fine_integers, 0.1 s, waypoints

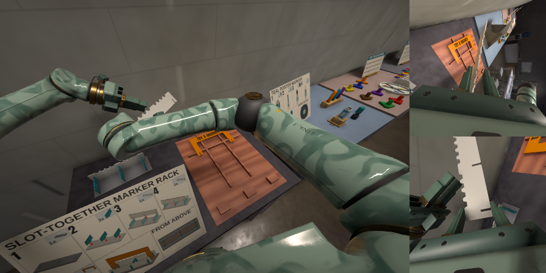R 527 111 299, 82 11 -57, -42 -56 -71, 54. L 610 92 331, 8 -84 -53, -41 -51 75, 24. Base. Camera 125 -21 628, 66 -18 -73, -26 -97 0
52694,11149,29919,-21538,10570,-10534,5442,61043,9163,33118,21091,-4110,3305,2389,0,0,0

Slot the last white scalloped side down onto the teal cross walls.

52661,11101,29899,-21607,10624,-10552,4539,61261,7198,31895,21020,-4080,3326,2389,32,48,-7
